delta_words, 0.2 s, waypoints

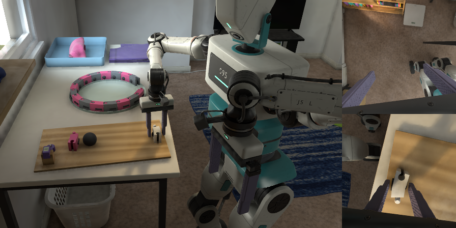R -36 788 1114, 0 100 0, -97 0 -26, 50. L 151 545 557, 0 100 0, -37 0 93, 128. Base. Camera 821, 2 53 85, 100 -3 0

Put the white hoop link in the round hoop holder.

R down 1 near 1 tipaway 0 L right 0 B500500500
